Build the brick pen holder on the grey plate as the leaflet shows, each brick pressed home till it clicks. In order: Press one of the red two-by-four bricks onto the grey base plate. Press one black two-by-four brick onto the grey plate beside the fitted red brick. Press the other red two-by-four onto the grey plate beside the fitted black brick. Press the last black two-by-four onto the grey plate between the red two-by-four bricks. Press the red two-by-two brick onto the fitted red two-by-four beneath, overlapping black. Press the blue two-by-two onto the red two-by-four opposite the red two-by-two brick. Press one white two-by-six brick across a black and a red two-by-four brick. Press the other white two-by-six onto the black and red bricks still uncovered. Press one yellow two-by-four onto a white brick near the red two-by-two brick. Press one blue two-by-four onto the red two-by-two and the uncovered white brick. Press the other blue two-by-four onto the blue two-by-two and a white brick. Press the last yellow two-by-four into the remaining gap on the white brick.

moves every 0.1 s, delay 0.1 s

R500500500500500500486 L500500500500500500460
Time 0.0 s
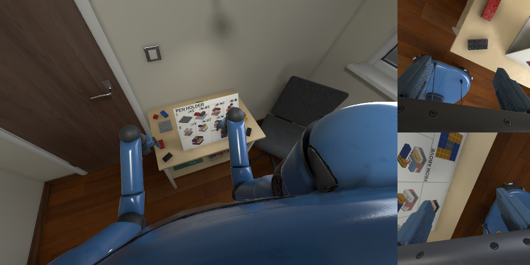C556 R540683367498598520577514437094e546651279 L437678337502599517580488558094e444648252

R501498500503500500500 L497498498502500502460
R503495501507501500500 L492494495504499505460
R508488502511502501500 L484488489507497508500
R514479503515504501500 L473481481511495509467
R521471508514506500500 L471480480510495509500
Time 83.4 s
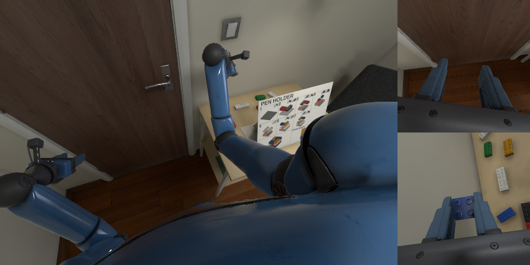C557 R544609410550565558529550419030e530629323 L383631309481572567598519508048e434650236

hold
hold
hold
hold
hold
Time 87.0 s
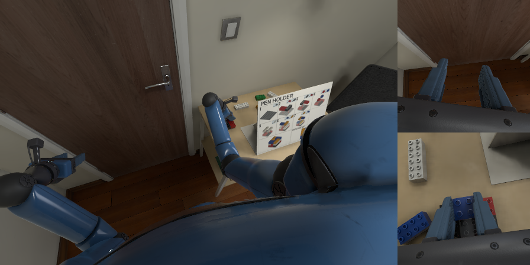C556 R551672391561577520531500405030e536643303 L383631309481572567598519508048e433650237

R500505499
R500505499
R500509500500500501500
R500512500
R501515500499499502500
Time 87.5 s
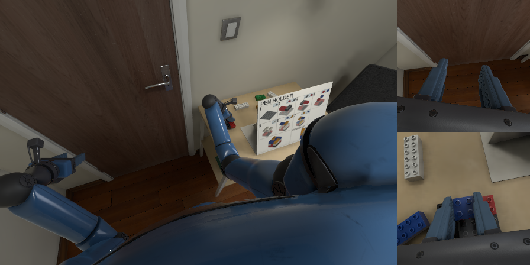C556 R551675391561577520530500405030e536643304 L383631309481572567598519508048e434650237

R501518500
R501518500498500502500
hold
hold
R501507500
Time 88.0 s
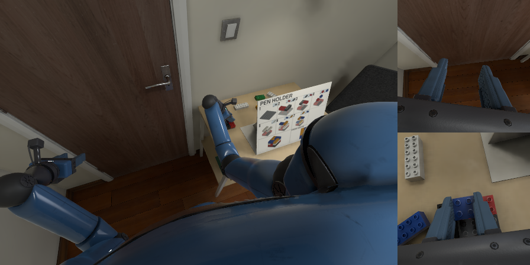C556 R551675392561576520530501405030e536643305 L384631310481572567598519508048e434650238

R501498500499500501500
R500495500499500500500
R500495500
hold
hold
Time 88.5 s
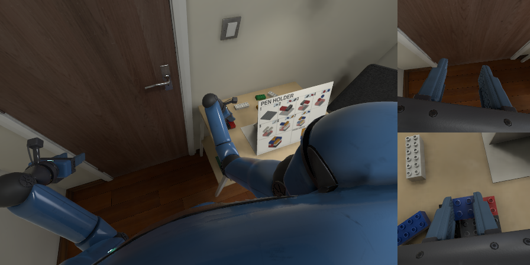C557 R551673390561577519531500405030e536643303 L383631309481572567598519508048e433650236

hold
hold
hold
R500501500
hold
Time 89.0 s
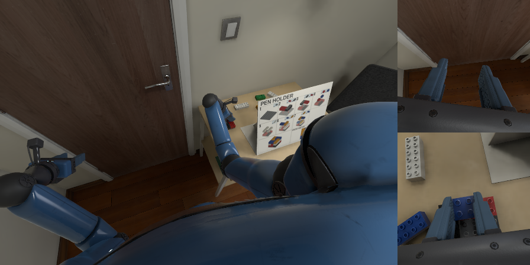C557 R551673390561577519531500405030e536643303 L383631309481572567598519508048e433650236

hold
hold
hold
R500501500
R500503499
R500505499
